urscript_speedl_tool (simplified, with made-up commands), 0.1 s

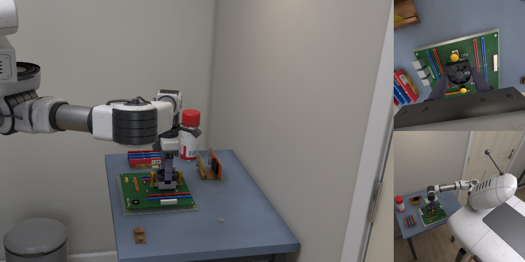R -53 652 1325, 0 100 0, 23 0 -97, 53. Base. Camera 725, 2 36 93, 100 -6 0

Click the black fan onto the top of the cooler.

speedl(in_tool([0.000, 0.000, 0.005, -0.04, -0.03, -0.01]), a=5)
rq_move(146)
set_base([0.000, 0.000, 0.00])
